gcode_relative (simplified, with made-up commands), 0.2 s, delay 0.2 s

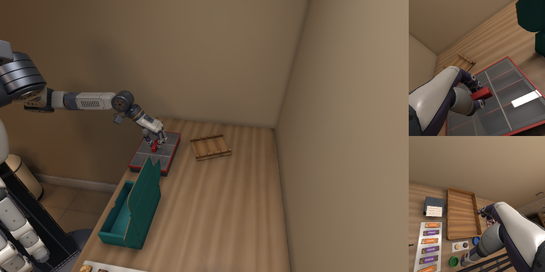R 513 90 457, 0 0 -100, 100 0 0, 96, tips 15 -12 123, 21 106 124, 4 106 125, -13 107 122, -28 104 102. L 163 529 63, 11 -6 -99, -83 -56 -6, 13, tips 15 -31 125, 25 -59 126, 6 -60 125, -10 -43 55, -22 -42 50. Base. Camera 778 139 721, -50 57 -65, 75 66 0

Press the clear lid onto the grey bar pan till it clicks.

T1 G91 G1 X-2.4 Y-4.8 Z-0.7 A0.2 B-0.1 C0.0 S96.0
T2 G91 G1 X0.1 Y-0.2 Z-7.4 A0.0 B0.0 C0.0 S0.0
T2 M100 (thumb) -0.7 -1.5 -1.0
T2 M100 (index) 0.1 -2.9 0.5
